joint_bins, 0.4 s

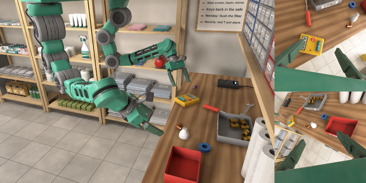R joints 14 -1 60 49 90 -123 167, 565 -201 1109, 24 68 -69, 83 -51 -22, 104. L joints 29 -43 45 110 60 -105 168, 394 329 1035, 55 -21 -81, -36 -93 0, 104. Torso joints 503. Base. Camera 931 -718 1545, -58 68 -44, 77 64 -2

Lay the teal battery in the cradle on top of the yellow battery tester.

done
